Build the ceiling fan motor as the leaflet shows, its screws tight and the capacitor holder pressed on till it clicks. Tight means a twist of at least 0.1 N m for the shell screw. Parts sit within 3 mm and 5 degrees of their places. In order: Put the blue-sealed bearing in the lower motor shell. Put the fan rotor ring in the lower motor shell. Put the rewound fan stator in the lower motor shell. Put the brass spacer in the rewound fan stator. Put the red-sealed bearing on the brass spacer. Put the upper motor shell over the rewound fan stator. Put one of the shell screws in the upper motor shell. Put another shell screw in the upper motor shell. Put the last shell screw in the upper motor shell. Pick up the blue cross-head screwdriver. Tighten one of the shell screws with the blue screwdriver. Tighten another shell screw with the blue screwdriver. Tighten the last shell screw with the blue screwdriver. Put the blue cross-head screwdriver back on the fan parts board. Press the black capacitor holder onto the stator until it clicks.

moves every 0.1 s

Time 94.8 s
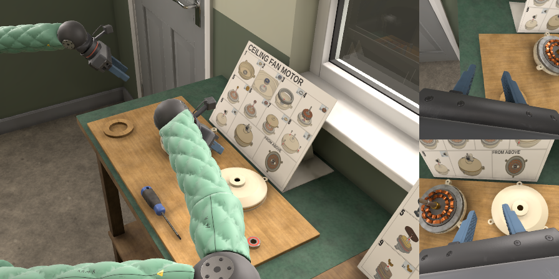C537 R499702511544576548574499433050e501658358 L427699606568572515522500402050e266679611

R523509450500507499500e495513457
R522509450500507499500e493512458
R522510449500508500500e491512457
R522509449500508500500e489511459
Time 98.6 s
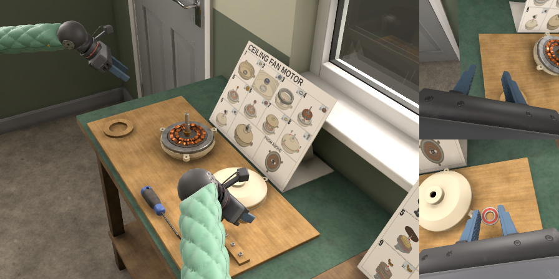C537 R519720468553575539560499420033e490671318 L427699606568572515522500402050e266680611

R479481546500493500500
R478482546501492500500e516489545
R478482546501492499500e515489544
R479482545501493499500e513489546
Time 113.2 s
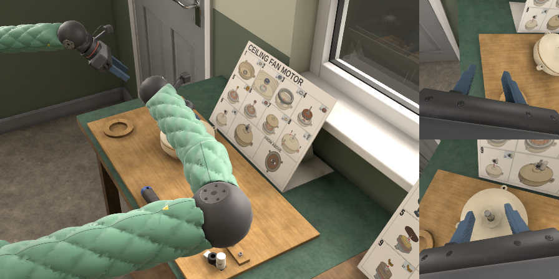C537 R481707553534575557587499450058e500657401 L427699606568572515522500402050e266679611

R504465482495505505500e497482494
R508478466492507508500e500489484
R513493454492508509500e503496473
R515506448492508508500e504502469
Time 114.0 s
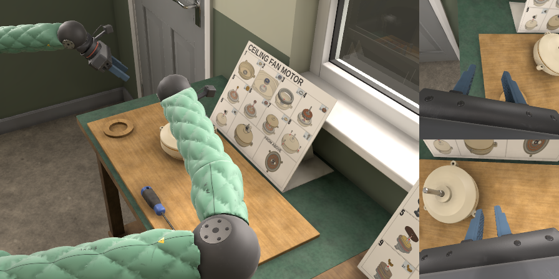C537 R491703516525591533573504432022e501652376 L427699606568572515522500402050e266679611

R515511446492507508500e501509464
R515512445492508508500e500511463
R514512446492508508500e498509466
R514512447492507508500
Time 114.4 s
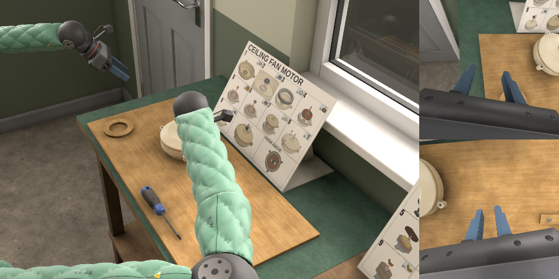C537 R496708496518596521566504425022e501655359 L427699606568572515522500402050e266679611

R515511447492507508500
R514511447492507507500
R514511446492507507500e494508466
R514511447493507507500
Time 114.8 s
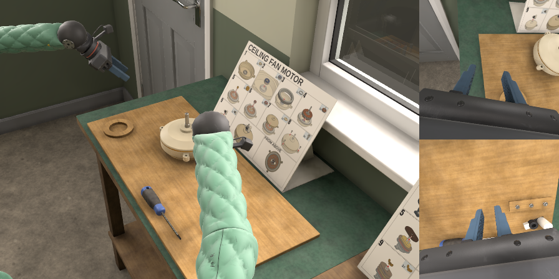C537 R503713471508599508557502418022e498659342 L427699606568572515522500402050e266679611

R513513451493507507500
R511518457493506507500
R507519472496504504500
R503517487498502502500
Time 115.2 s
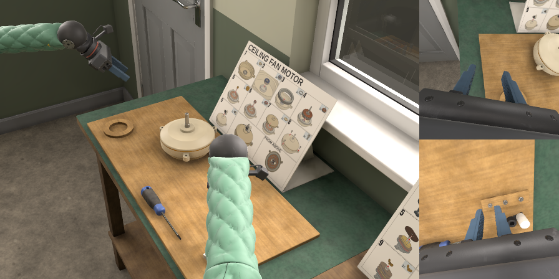C537 R507721456500600501550500413022e495664331 L427699606568572515522500402050e266679611

R500510496
hold
hold
hold
R500506500e502500505
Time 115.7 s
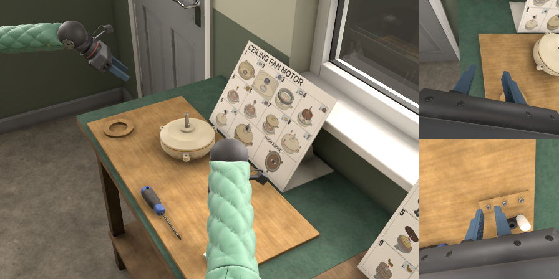C537 R507723456500600500550500413022e495665330 L427699606568572515522500402050e266679611

R501514501
R500517501
R500514500
R499507499
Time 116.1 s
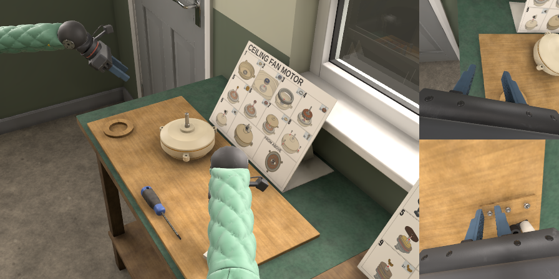C537 R508730457500600500550500413022e496667331 L428699606568572515522500402050e266679611

R499502498
hold
R500499499500500500478
hold
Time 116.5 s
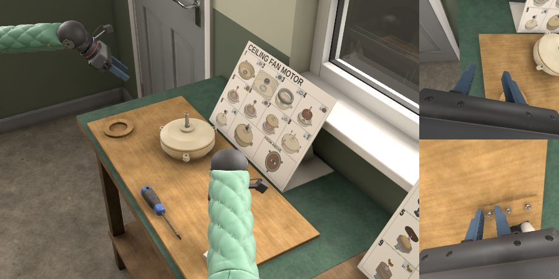C537 R508730457500600500550500413016e496667331 L427699606568572515522500402050e266679611

hold
hold
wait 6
R500492499
R500483499
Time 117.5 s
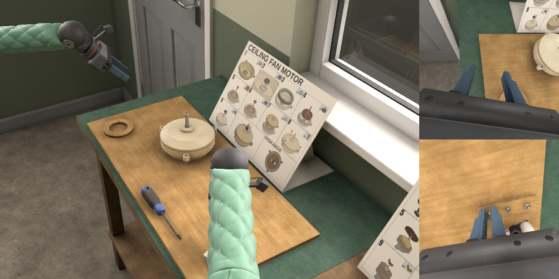C537 R508728457500600499550500413010e496667331 L427699606568572515522500402050e266679611

R499472502
R498467509
R498472527e508485531
R497483544
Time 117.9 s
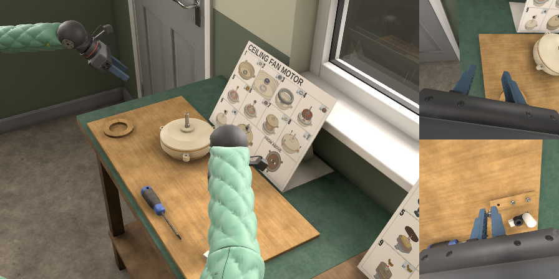C537 R507717465499600500550500413010e497662337 L427699606568572515522500402050e266679611

R496492552
R496495552
R496495553e509496557
R496495553e506494557
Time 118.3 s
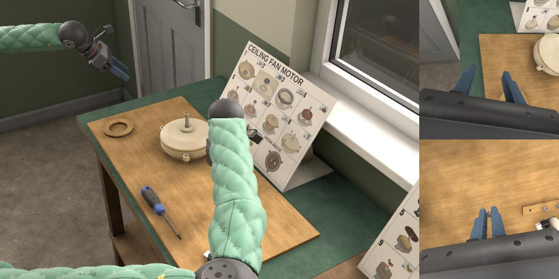C537 R506716485499600499550500413010e501659359 L428699606567572515522500402050e266679611

R496496553
R496496552
R496496554
R496496553
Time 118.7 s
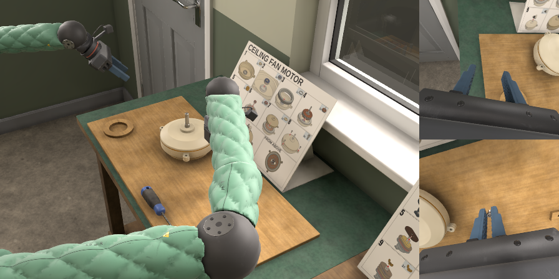C537 R504714512499600499550500413010e502657382 L427699606568572515522500402050e266679611

R496496553
R496496553
R496496553
R496495553e486500559
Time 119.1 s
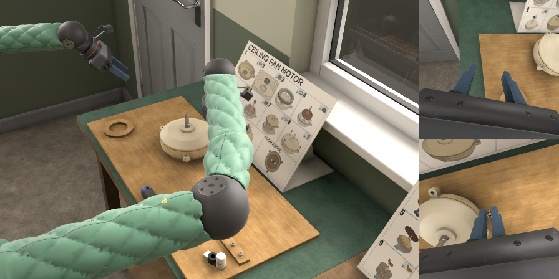C537 R503713535499600499550500413010e499657406 L427699606568572515522500402050e266679611

R497495552e484502559
R496496552501500499500e482506559
R496500550e480510558
R497504545e479511554
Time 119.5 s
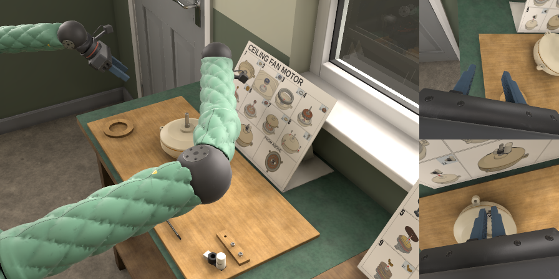C537 R501713556499600499550500413010e492657429 L427699606568572515522500402050e266679611

R499510528
R500513512
R501509501
hold
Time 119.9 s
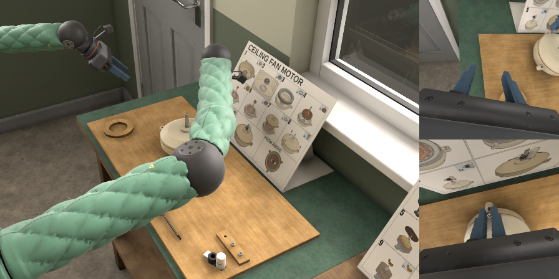C537 R501718564500600500550500413010e489660437 L428699606568572515522500402050e266679611

R499499498
hold
hold
R500502499
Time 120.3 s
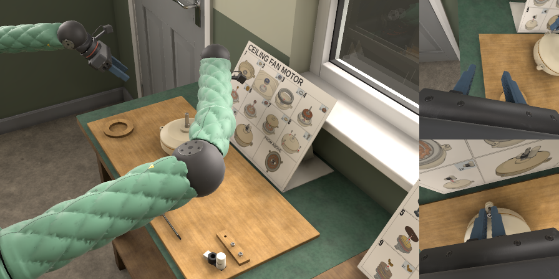C537 R501718564500600500550500413010e489660437 L427699606568572515522500402050e266679611

R500505499
R500507499
R500506499
R499505499
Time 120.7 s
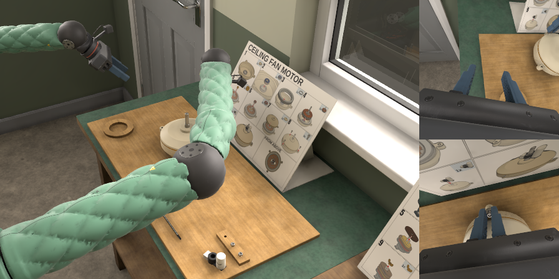C537 R501722564500600500550500413010e489662437 L427699606568572515522500402050e266679611

R499504498
hold
R499500498
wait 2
R499500498500500500510
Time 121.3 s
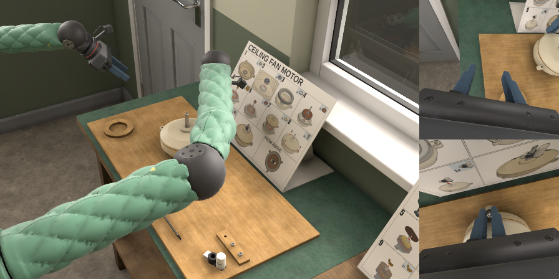C537 R501722564500600500550500413010e489662437 L427699606568572515522500402050e266679611

hold
hold
hold
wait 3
R500490499500499500500
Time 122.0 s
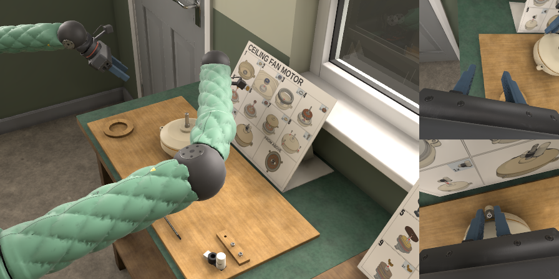C537 R501723564500600500550500413020e489663437 L427699606568572515522500402050e266679611

R500480498500498500500
R500470490500493500500
R501468479500489500503
R503478464500487500500
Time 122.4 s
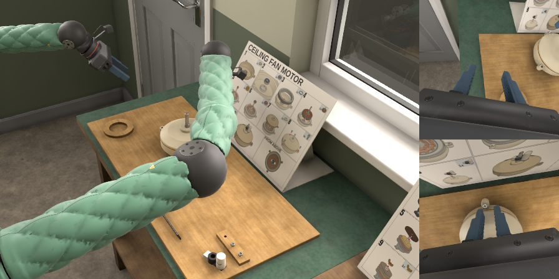C537 R501712560500600500558500419020e490658433 L427699606568572515522500402050e266679611

R504492452500487500500
R505500446500487500500
R504502446500487501500
R504503446500487501500
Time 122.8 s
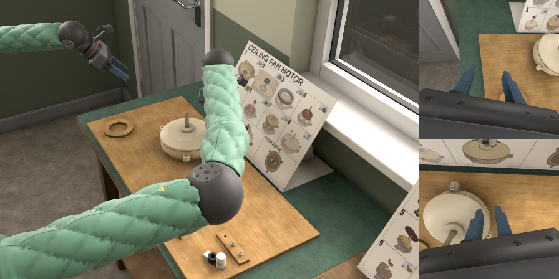C537 R503711542501600500571500429023e498657412 L428699606568572515522500402050e266679611

R504503445500487501500
R504502446499488500500e509506456
R504502446499488500500e506503456
R504502447500488501500
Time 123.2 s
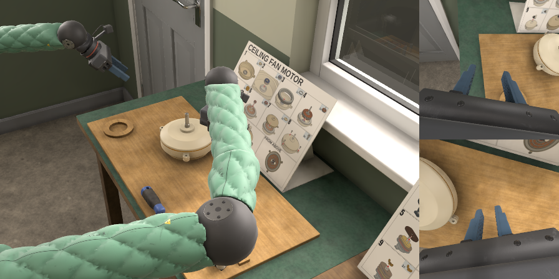C537 R505712517501600500584499446023e502658390 L427699606568572515522500402050e266679611

R504503445500487501500
R504502446499487500500
R504503446499488500500
R505503446500488501500
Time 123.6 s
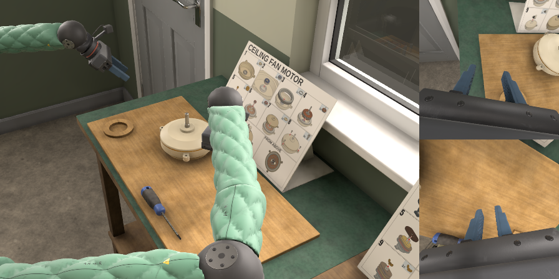C537 R507714494501600500593499463023e502661367 L427699606568572515522500402050e266679611

R505502447500488501500e496507455
R504502448500488500500e494506457
R504502447500487500500e492508455
R504503445499487500500e490510454
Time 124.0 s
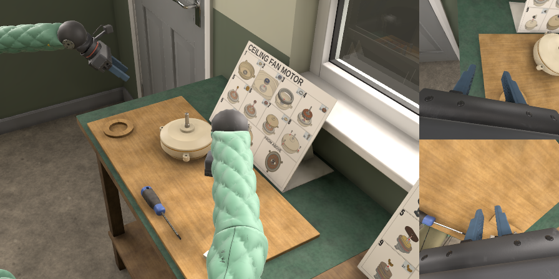C537 R509716471500600501598500481023e499664344 L427699606568572515522500402050e266679611

R504502448499488500500e489510458
R504506449500489501500e487511458 L500498499
R503510455500490501500
R502515470499493500500
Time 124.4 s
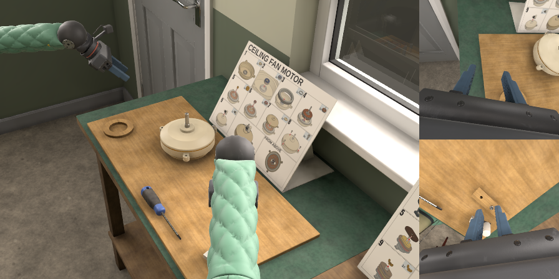C537 R511719450500600500600500497023e493668324 L427699606568572515522500402050e266679611

R501516488
R500511497500499500500
hold
hold
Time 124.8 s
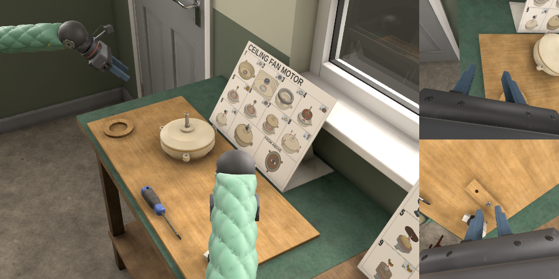C537 R511724447500600500600500500023e492670322 L428699606568572515522500402050e266679611

hold
R499505499
R500513500
R500516499
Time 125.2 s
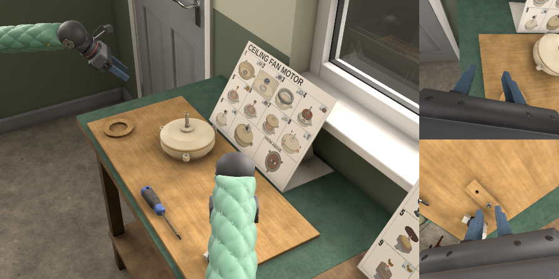C537 R511726447500600500600500500023e492671322 L427699606568572515522500402050e266679611

R500514499
R499507499
R499501499
hold
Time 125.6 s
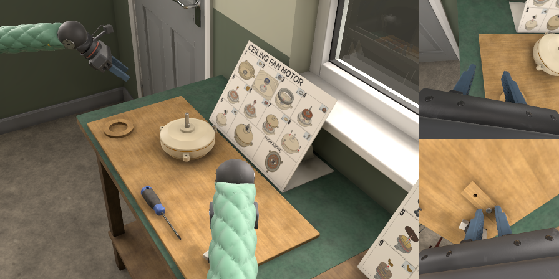C537 R511730447500600500600500500023e493673322 L428699606568572515522500402050e266679611

R500499499500500500477
R500499499
hold
hold
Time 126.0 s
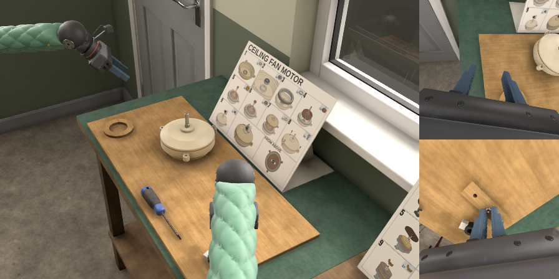C537 R511730447500600500600500500010e493673322 L427699606568572515522500402050e266679611

hold
hold
R499491499
R499483500
R497476506e504490512
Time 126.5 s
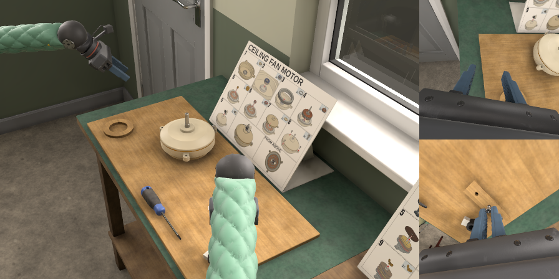C537 R511726448500600500600500500010e493672322 L427699606568572515522500402050e266679611

R493474515e507487520
R487480530e512489534
R482488543e515490544
R480492549
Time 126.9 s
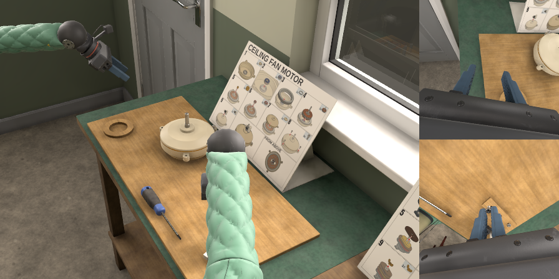C537 R505719462500600500600500500010e497666334 L427699606567572515522500402050e266679611

R479492550
R479493549
R479493548e510495553
R479493549e507492555
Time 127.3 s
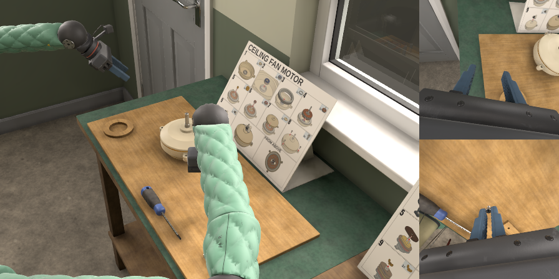C537 R496716484500600499600500500010e501663355 L428699606568572515522500402050e266679611

R480493550
R480493550
R480493548
R479493548
